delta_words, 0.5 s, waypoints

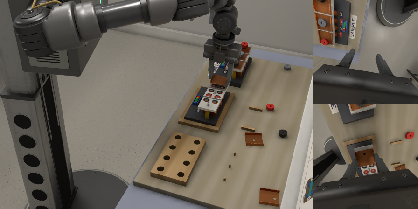R 204 829 1263, 0 100 -1, 93 0 -37, 49. L 162 759 1545, 0 100 0, -93 0 38, 63. Base. Camera 949, 0 60 80, 100 1 0

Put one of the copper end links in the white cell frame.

R down 16 tipaway 0 close 6 L right 1 tipaway 0
